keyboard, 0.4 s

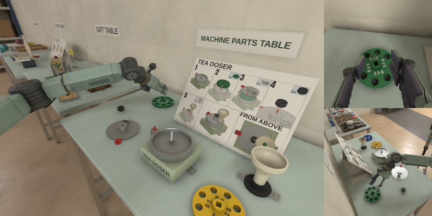R -12 330 787, 46 62 63, 80 0 -60, 50. Camera 425, -1 49 87, 100 1 0

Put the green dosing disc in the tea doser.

> d3 f11 w12 q1
